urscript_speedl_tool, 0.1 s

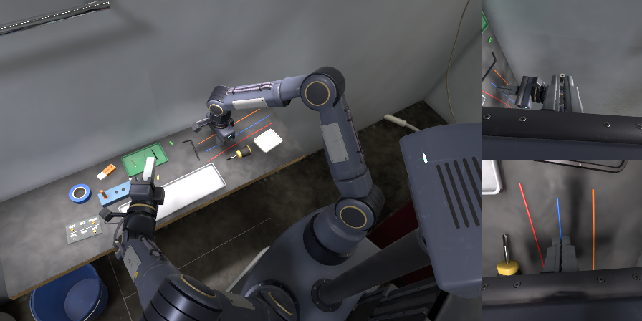R -11 954 643, 0 100 0, -58 0 82, 1. L -187 737 421, 0 5 100, -3 -100 5, 5. Base. Camera 966, 6 86 51, 100 -7 0

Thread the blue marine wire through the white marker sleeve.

speedl(in_tool([-0.008, -0.001, -0.096, 0.00, 0.00, 0.00]), a=5) # right
rq_move(249) # right
speedl(in_tool([0.000, 0.000, 0.000, 0.00, 0.00, 0.00]), a=5) # left
rq_move(239) # left
set_base([0.000, 0.000, 0.00])
